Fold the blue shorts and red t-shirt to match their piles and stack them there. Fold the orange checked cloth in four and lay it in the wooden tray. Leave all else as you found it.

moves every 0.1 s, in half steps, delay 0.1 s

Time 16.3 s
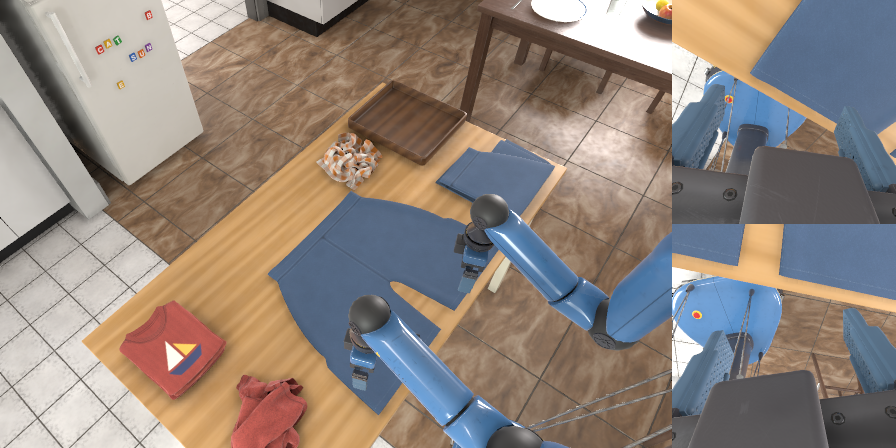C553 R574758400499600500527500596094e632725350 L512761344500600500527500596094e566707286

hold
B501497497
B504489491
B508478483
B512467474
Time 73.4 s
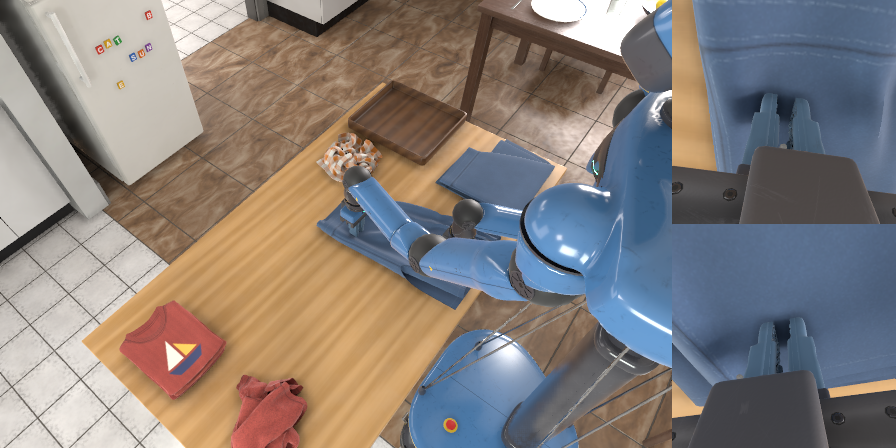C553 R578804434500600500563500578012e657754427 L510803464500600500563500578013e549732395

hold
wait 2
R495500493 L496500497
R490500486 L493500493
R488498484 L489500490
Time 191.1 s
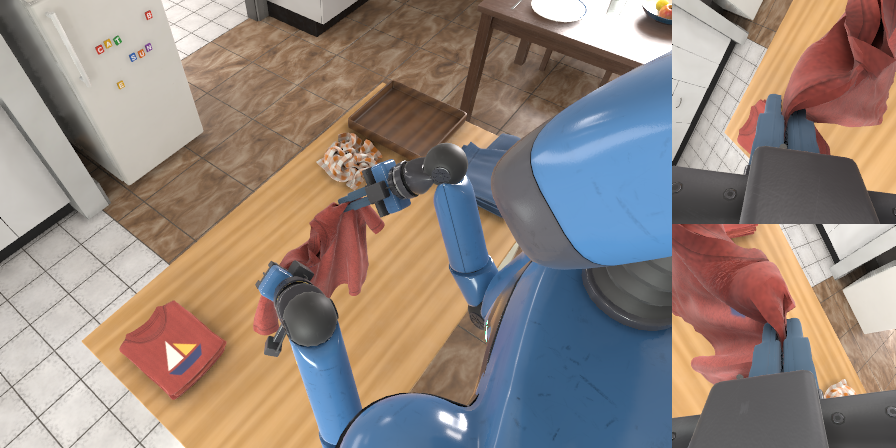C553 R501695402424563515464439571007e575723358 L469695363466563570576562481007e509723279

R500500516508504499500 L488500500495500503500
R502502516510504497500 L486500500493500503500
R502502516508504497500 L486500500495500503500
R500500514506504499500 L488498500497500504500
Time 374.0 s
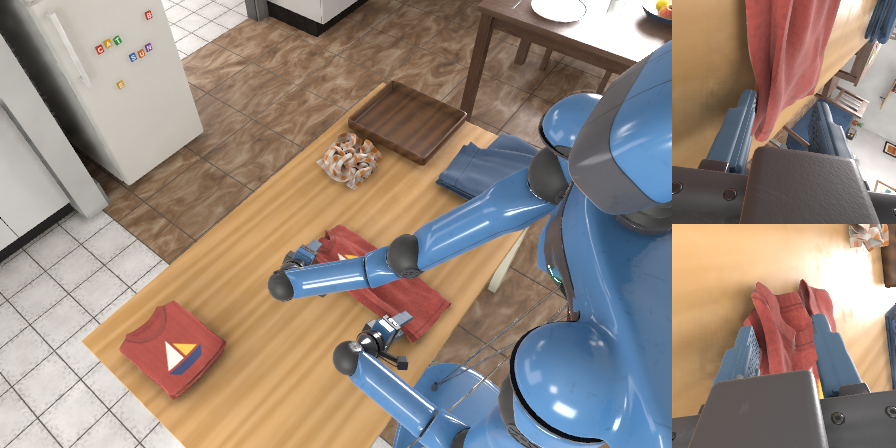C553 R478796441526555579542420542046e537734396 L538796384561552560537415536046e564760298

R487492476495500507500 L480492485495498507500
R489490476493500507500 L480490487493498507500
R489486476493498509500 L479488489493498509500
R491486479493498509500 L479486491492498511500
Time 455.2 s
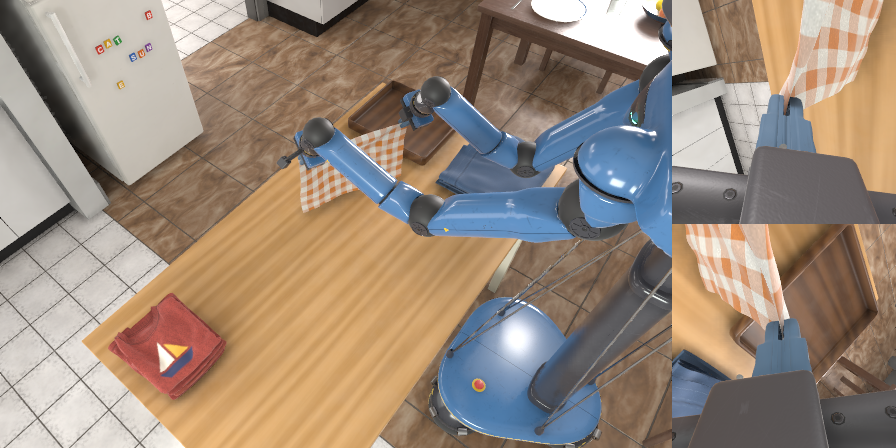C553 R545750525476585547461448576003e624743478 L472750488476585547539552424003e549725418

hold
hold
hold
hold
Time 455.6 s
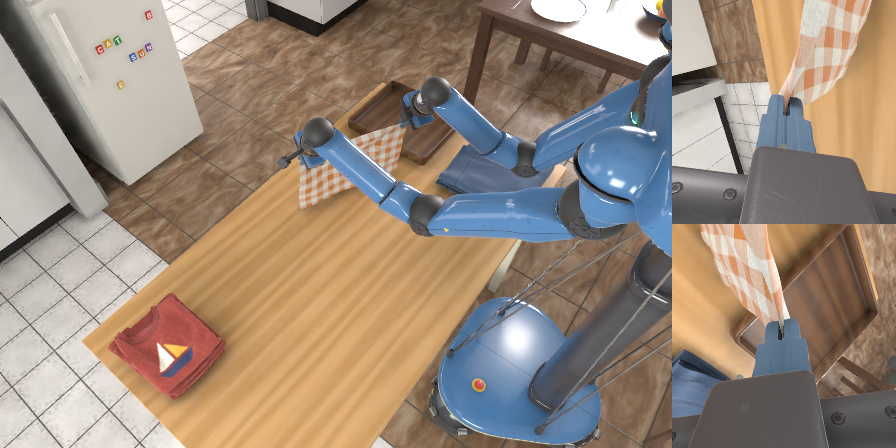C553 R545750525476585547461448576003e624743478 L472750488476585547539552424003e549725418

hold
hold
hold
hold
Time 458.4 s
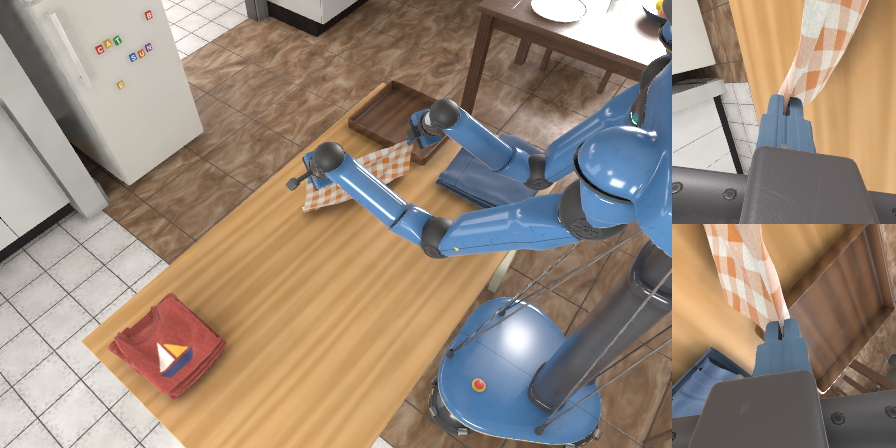C553 R550758514475584549462445575003e632749472 L478758477475584549538555425003e556736410

R514518476504500503500 L514518476
R514518476 L514518476504500501500
R514518476504500503500 L512518475504500501500
R511518477504500503500 L511520477504500503500
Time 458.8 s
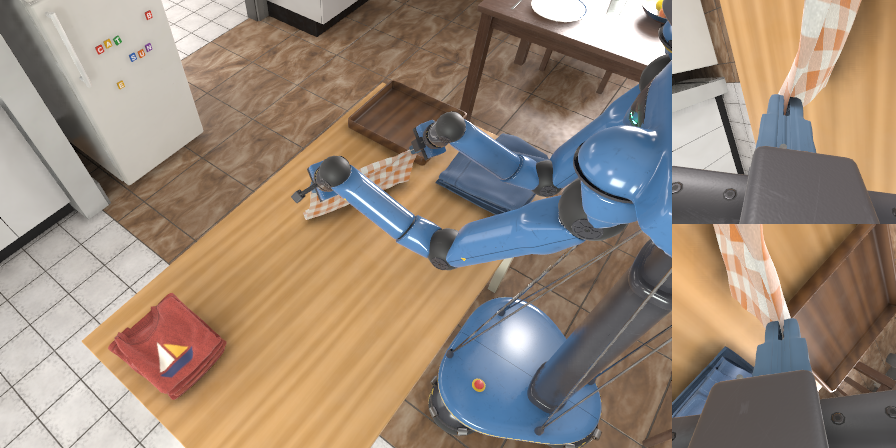C553 R553763508474582551463443573003e637752469 L481763471474582551537557427003e561741406

R511520477504500501500 L511520477504500503500
R511520479504500501500 L511518477504500503500
R511520479504500503500 L513520480
R511520477504500503500 L513522480504500501500
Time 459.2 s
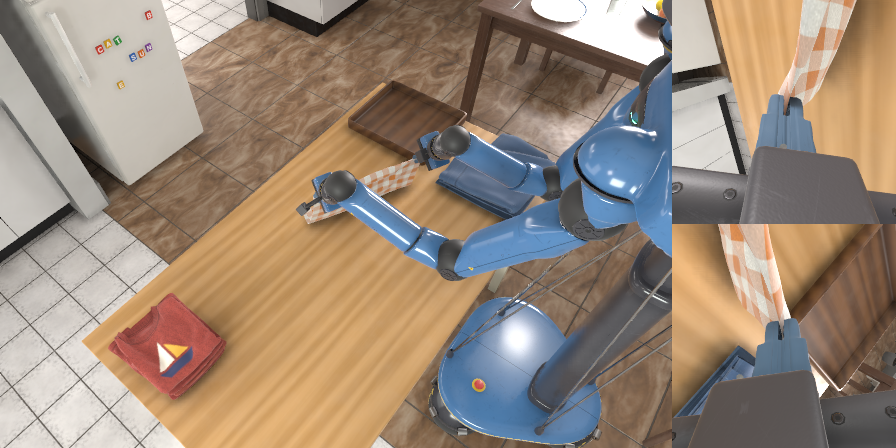C553 R556767503473580553464440572003e643754467 L483767466473580553536560428003e566746401

R513522480504500503500 L511522479504500503500
R511522479504500503500 L509522479504500503500
R511524479504500503500 L511522479504500503500
R511524479504500503500 L511522479504500503500
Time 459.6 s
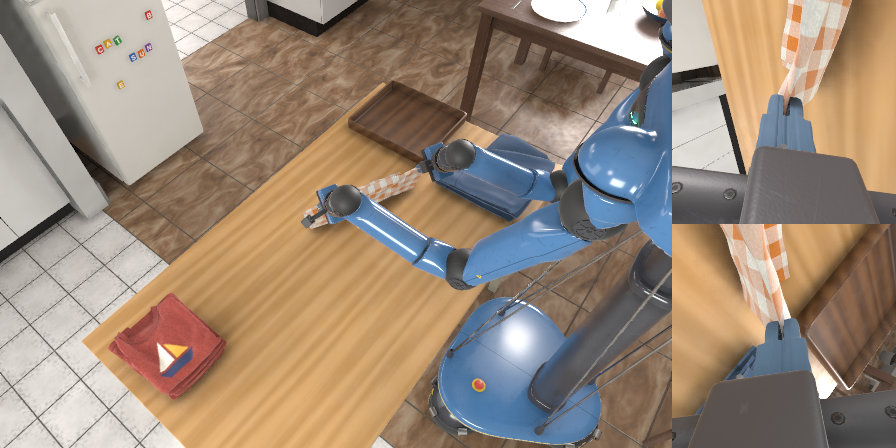C553 R558772499472578555465438570003e648756464 L485772462471578555535562430003e571749397

R511524481504500501500 L511524479504500501500
R509522481504500501500 L511524481504500501500
R511522481506500503500 L511522481504500503500
R511522479 L509522479506500503500
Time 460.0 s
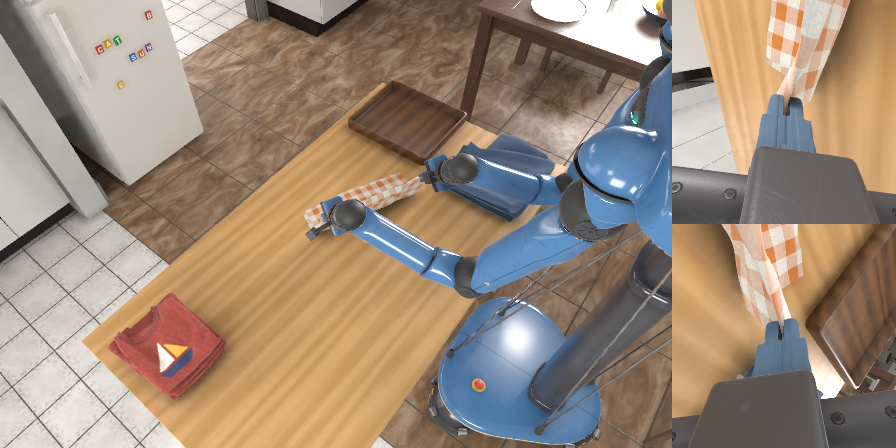C553 R560777494471576558466435568003e653757463 L488778457471576558534565432003e576752393

R511522479504500503500 L509522481506500503500
R511524481506500503500 L511524481504500503500
R511524481 L511524481504500503500
R509524481504500503500 L509524481504500503500
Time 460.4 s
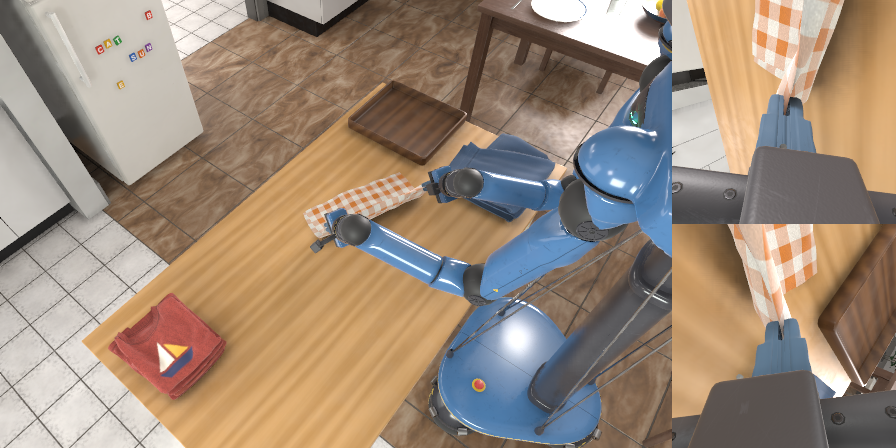C553 R563783490470573561467432566003e657758462 L490783453469574560533568434003e581755390

R509524481506500503500 L509524481504500503500
R511524481506500503500 L511524481506500503500
R511524481504500503500 L511524481506500503500
R511522481504498503500 L511522481506500503500
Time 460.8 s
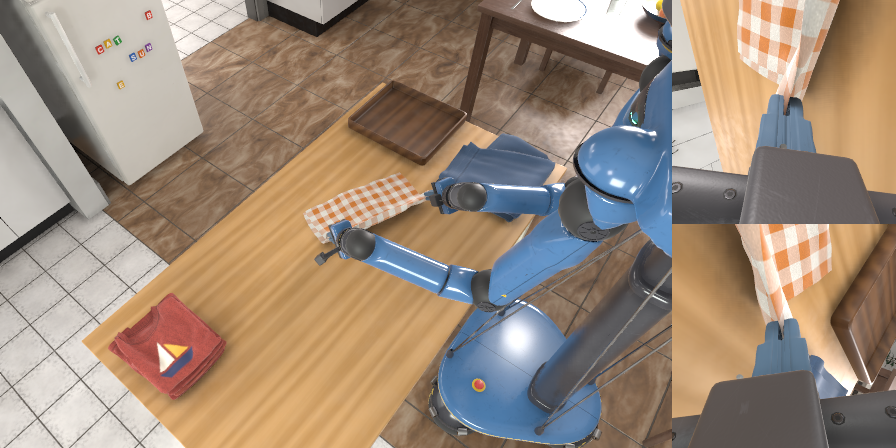C553 R565788486468571563468429563003e661759461 L492789449468571563532571437003e586757387

R510524483506500503500 L509524481504500503500
R508524483506500503500 L509524481504500503500
R509524481506500503500 L511524481506500503500
R511524481 L511524481
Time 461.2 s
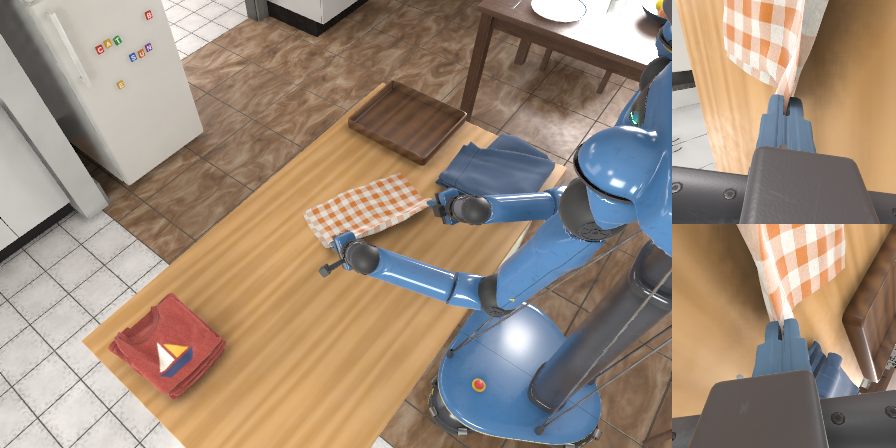C553 R567794482467568566470426560003e664759461 L494794445466568566530574439003e590758384

R511522481504500503500 L509522481504500503500
R509522479504500503500 L511524481504500503500
R509522481504500501500 L511522481504500501500
R508518485 L508518483
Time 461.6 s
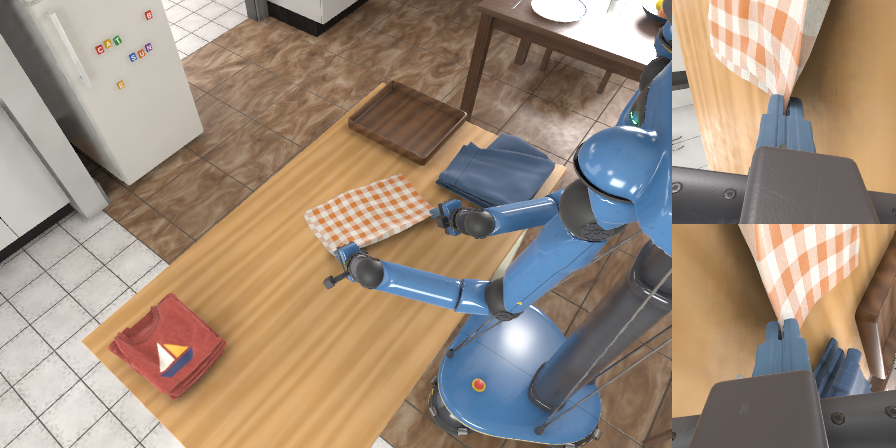C553 R569799477466565568471424558003e665760461 L496799440465565568529576442003e594759382

R508512489502500500500 L506512487502500500500
L503506494
R500502498
R500500500
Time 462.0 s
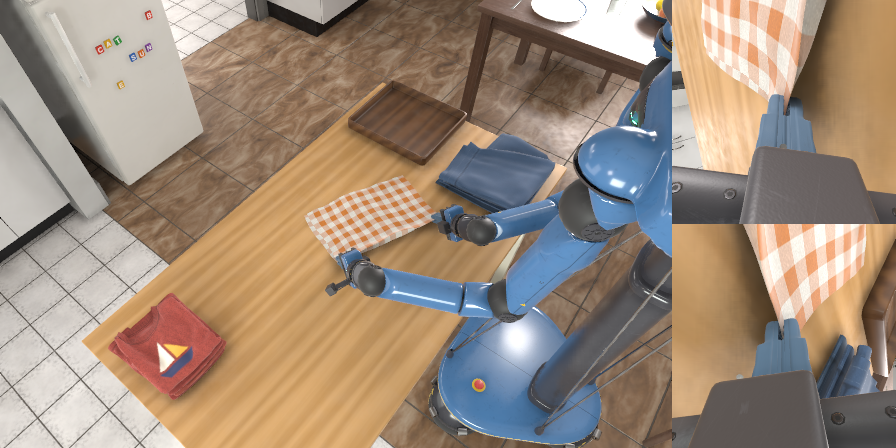C553 R570801475466564569471423557003e666760460 L497802438465564568529577443003e596759381

hold
hold
R499496504500500502510 L500494502500500500509
R497492506500500502521 L497490506500500500521
R497490508 L497488508
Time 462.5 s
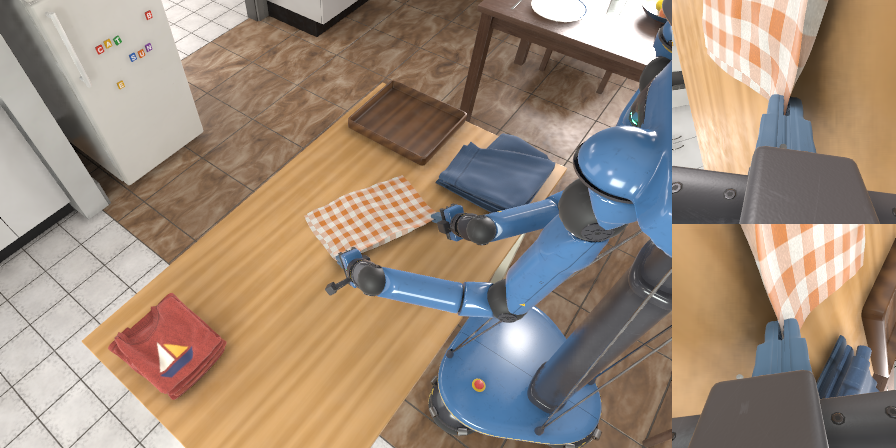C553 R570801476465564568471423558003e666760461 L497801438465564568529577443003e596759381

R497490508500498500533 L497490508500498500533
R497490508 L495490507
R497490506 L497490506
R497494504
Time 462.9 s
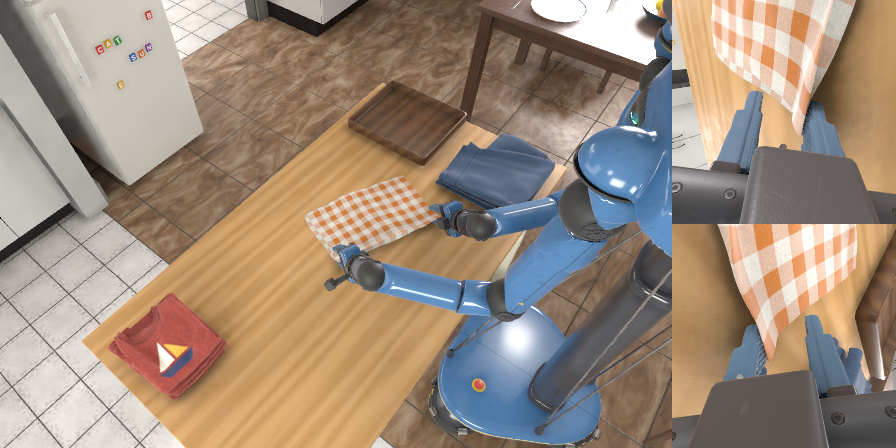C553 R569799477465564568471423557036e666760461 L496799440465564568529577443036e595759382

L500498500
hold
R502498498
R505498491496500497500 L505500491498500500500
R511500481494500497500 L511498481494500497500
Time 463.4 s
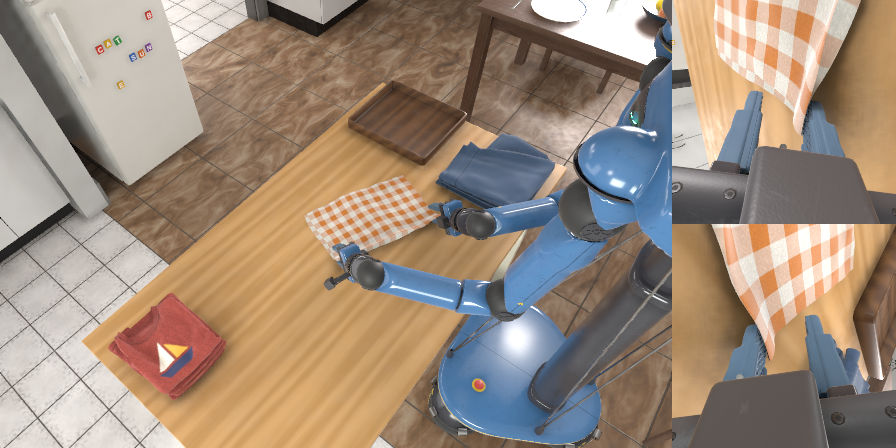C553 R569798477465564568471423557036e666760461 L496798440465564568529577443036e595759382

R514498474490500497500 L514496474491500495500
R516496472487500492503 L514496470487500492500
R511492477485500492500 L511492477485500492500
R506488487485500492506 L508488489483500492506
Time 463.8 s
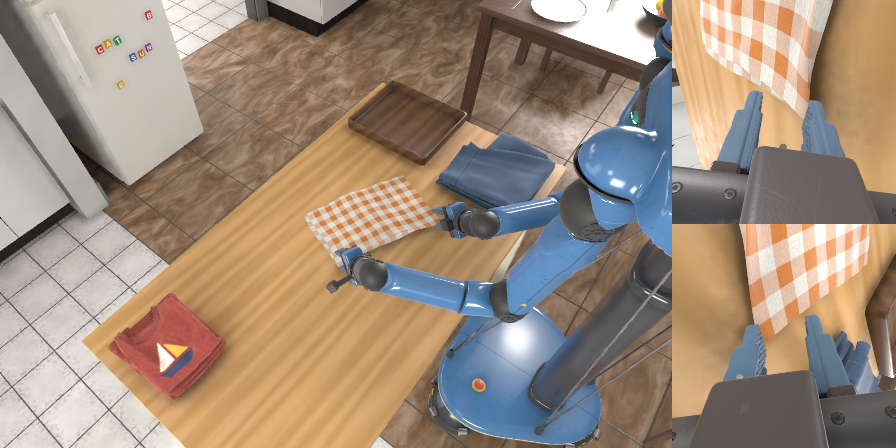C553 R572798472467570563468429563036e667760461 L499798435467570563532571438036e596759381

R503484492483500492500 L503484494483500492500
R503480494483500492504 L501480494483500492510
R501478496483500492500 L503478496483500492500
R500476500483500492504 L502476500483502492504
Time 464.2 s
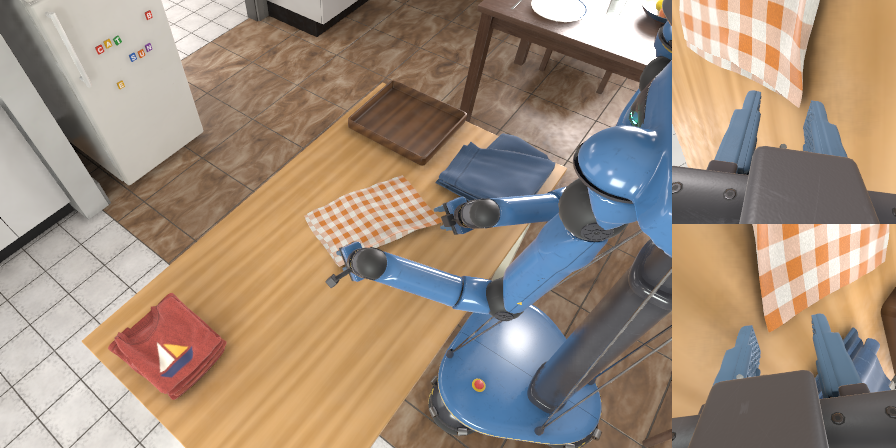C553 R573794470472580554464439571046e665760461 L500794433472580554536561429046e593759382

R497476506483500492500 L497476506483502492500
R494478511483502492504 L494478511483500492504
R492476517483502492500 L492476517483500492500
R489474521485500492500 L489476521485500492500
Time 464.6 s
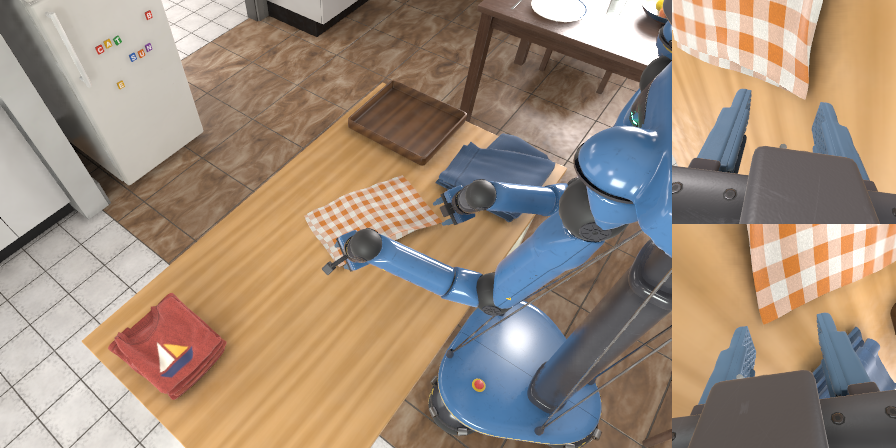C553 R572789471477588542461452578054e661759461 L500789434477588543540548422054e587757385

R491480519489500492500 L491480519487500492500
R494484513491500495500 L494484515491500495500
R497492508 L497490508
R498496502500500500503 L500496502498500500503
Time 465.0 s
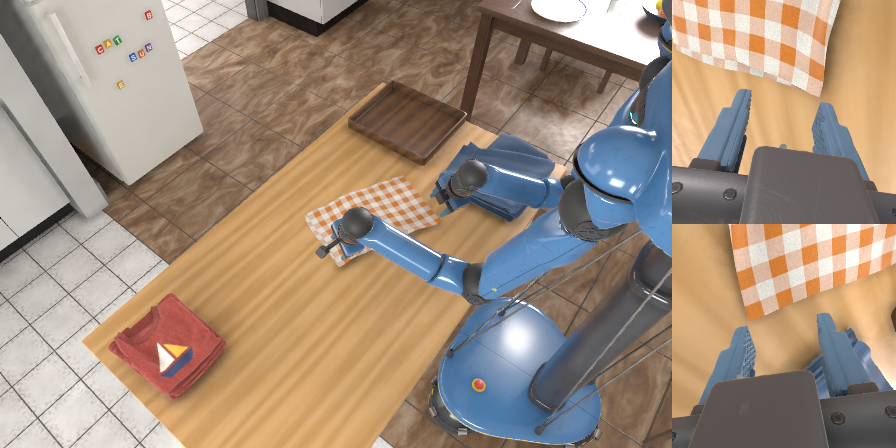C553 R570785475482593533458462583054e656758462 L498785438482592534542538418054e579754390

L500498498500500500500
hold
hold
hold
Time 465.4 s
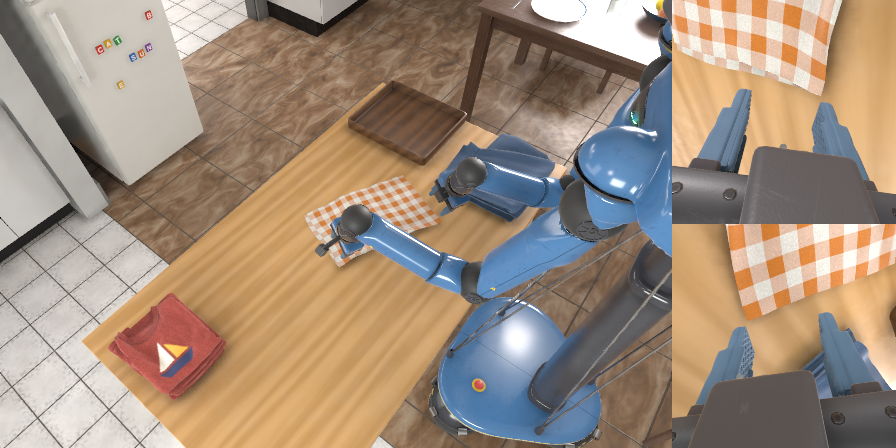C553 R570784475482593533458462583057e655758462 L498784438482593533542538417057e579754390

hold
hold
R502500500 L502500502
R504500503 L501500506500502500500 B500500502
R505500507500502500500 L503500510 B500500505
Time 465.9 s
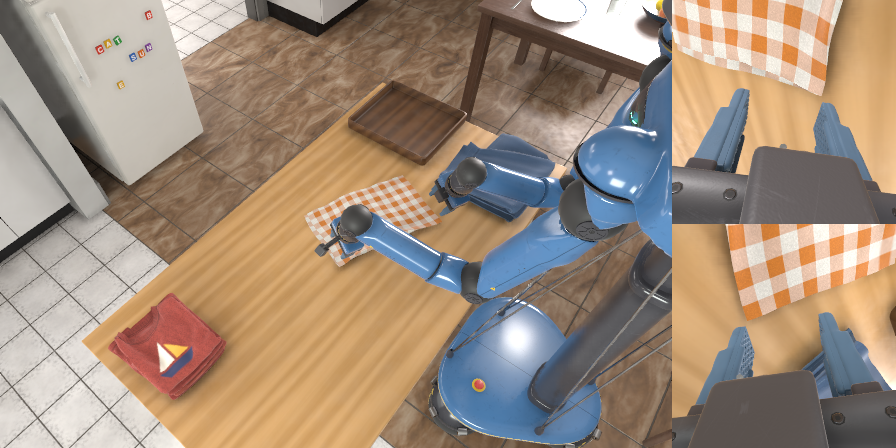C553 R570784475482593533458462583057e655758462 L498784438482593533542538418057e579754390

R507500509500504500500 L502500516500502500500 B500500507
R508500511500504500500 L503500521500504500500 B500500509
R510500514500504500500 L507498525500506500500 B500500511
R514500516500506500500 L508498531500506500500 B500500513
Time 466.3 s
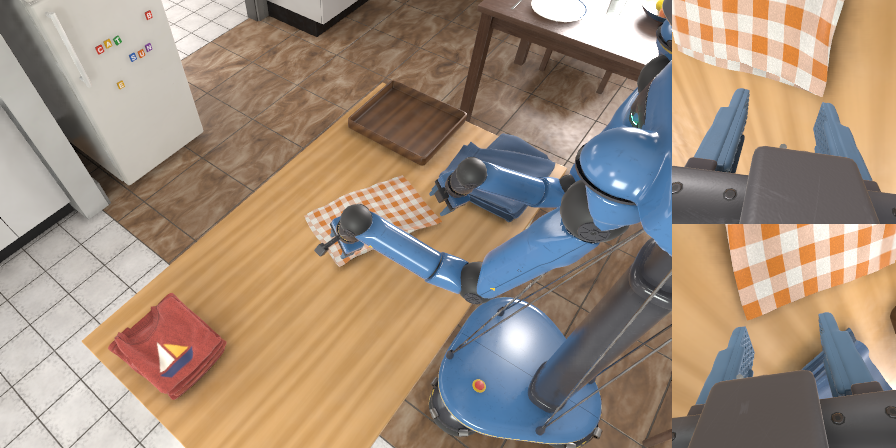C553 R570785475482593533458462583057e655758462 L497784438482593533542538417057e579754390

R516498518500508500500 L507500535500506500500 B500500515
R517498521500508500500 L507500537500506500500 B500500517
R517500523500508500500 L508500540500506500500 B500500518
R519500525500508500500 L510498546500508500500 B500500520
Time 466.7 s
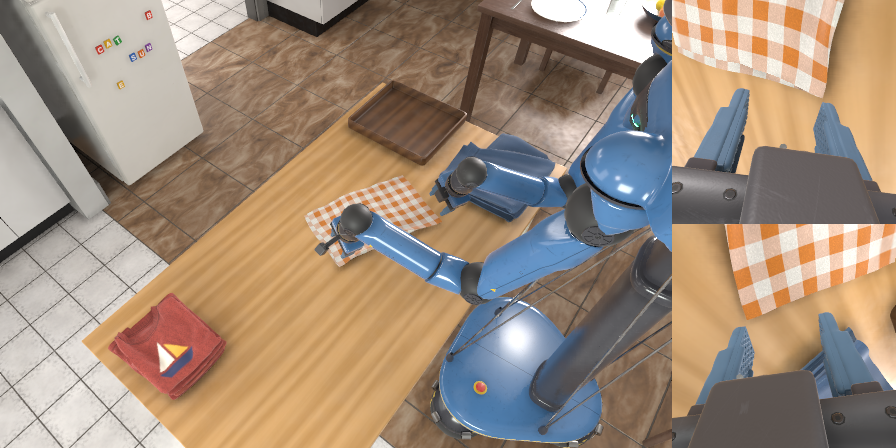C553 R570784475482593533459462583057e655759463 L498784439483593533542537417057e578753389

R520500527500508500500 L509498548500510500500 B500500521
R520500527500508500500 L509500548500510500500 B500500521
R520500527500508498500 L511500550502508500500 B500501522
R522498527500510500500 L511498552502508500500 B500501523
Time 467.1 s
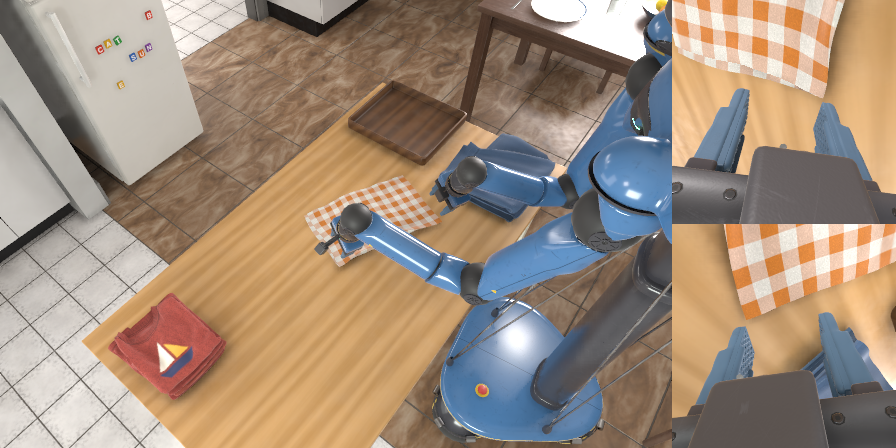C553 R570785476482593533458463583057e655759464 L498784439483593533541537417057e578751388

R523500525500510500500 L511498552500510500500 B500500523
R522500527502510500500 L511500552500510500500 B500500523
R522498529502510500500 L511498552500510500500 B499500523
R522500527500508500500 L511500550500508500500 B499500522
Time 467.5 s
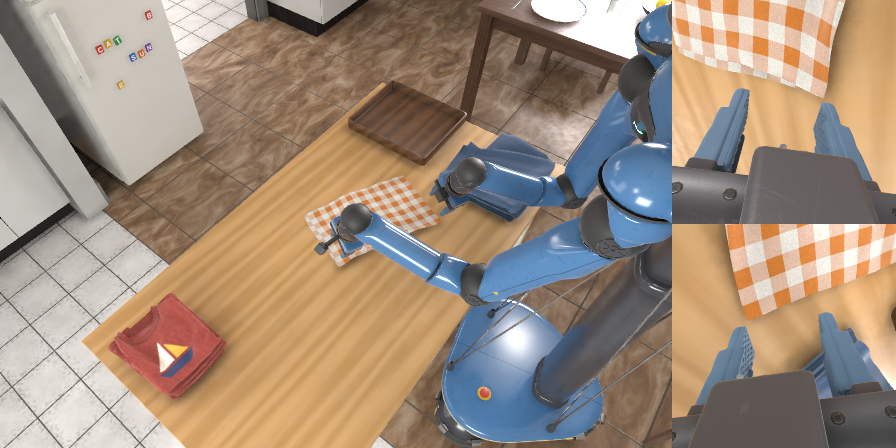C553 R570785475482593533459462583057e654760465 L497784439483593533541537417057e578750387

R523500525500508500500 L511498548500508500500 B500500521
R521498525500508500500 L510498544502508500500 B500500520
R517500525500508498500 L508500542502508500500 B500500519
R517500523500508498500 L508500542500508500500 B500500518
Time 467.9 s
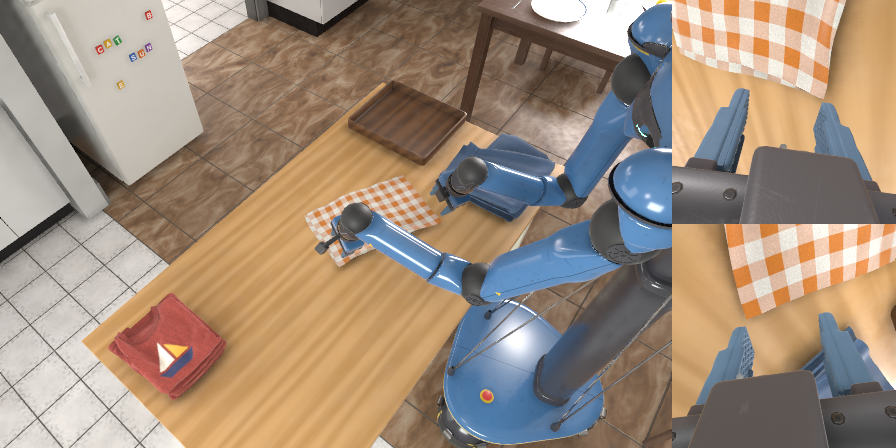C553 R571784476482593533459463583057e655760465 L498784439483593533542538417057e578748386

R516500518500506500500 L507498537500506500500 B500500516
R514500516500506500500 L507500533500506500500 B500500514
R514500516500506500500 L506498527500506500500 B500500513
R510498514 L505498523500504500500 B500500511
